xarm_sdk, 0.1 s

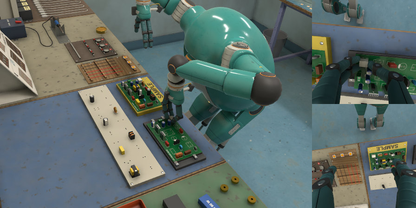R 362 -86 207, 0 0 -100, 0 100 0, 126, tips 0 -75 146, 12 74 147, -12 74 147. L 358 257 36, -1 -4 -100, -14 99 -4, 15, tips 0 16 145, 12 -17 147, -12 -16 147. Base. Camera 802 1104 834, -32 -72 -61, -93 37 5
right.set_servo_cartesian([361.7, -86.1, 206.7, 180.0, 0.0, 180.0])
right.set_gripper_position(850)
right.move_thumb(0.0, -74.9, 145.6)
right.move_index(11.5, 73.6, 146.7)
right.move_middle(-11.5, 73.6, 146.7)
left.set_servo_cartesian([358.3, 257.5, 36.0, -177.8, -0.8, -171.8])
left.set_gripper_position(103)
left.move_thumb(0.0, 16.3, 145.5)
left.move_index(11.5, -16.5, 147.0)
left.move_middle(-11.5, -15.7, 146.8)
base.move(0.0, 0.0, 0.0)

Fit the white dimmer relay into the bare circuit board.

left.set_servo_cartesian([358.3, 257.5, 33.0, -177.8, -0.7, -171.8])
left.set_gripper_position(2)
left.move_thumb(0.0, 12.6, 144.3)
left.move_index(11.5, -13.7, 146.2)
left.move_middle(-11.5, -13.3, 146.7)
base.move(0.0, 0.1, 0.0)
